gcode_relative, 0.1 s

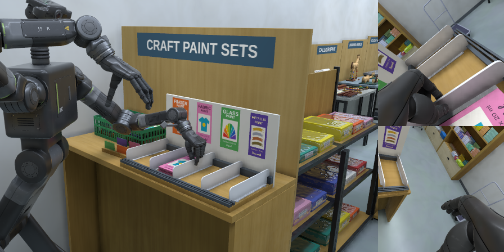R 383 -327 404, 0 0 -100, 100 0 0, 96, tips 15 -12 123, 21 106 124, 4 106 125, -13 107 122, -28 104 102. L 567 117 64, 8 -7 -99, -76 64 -11, 0, tips 15 -42 124, 17 -53 125, 6 -45 63, -10 -43 56, -22 -42 51. Base. Camera 595 -1321 613, -4 96 -26, 100 4 2

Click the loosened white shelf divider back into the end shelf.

T1 G91 G1 X-0.9 Y0.3 Z0.4
T2 G91 G1 X-0.8 Y0.1 Z-2.3
